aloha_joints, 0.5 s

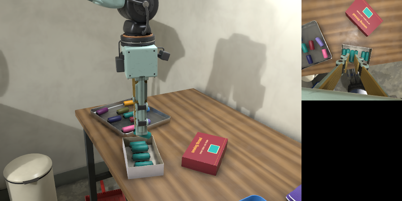R joints 2 56 56 0 67 15, 1055 -37 110, 2 -1 -100, -29 -96 0, 21. Torso joints 25. Base. Camera 747 -680 484, 43 82 -38, 89 -46 1
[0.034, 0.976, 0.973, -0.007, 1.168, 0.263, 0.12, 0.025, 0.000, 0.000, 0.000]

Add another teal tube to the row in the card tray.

[0.034, 1.009, 1.013, -0.007, 1.095, 0.255, 0.11, 0.025, 0.000, 0.000, 0.000]
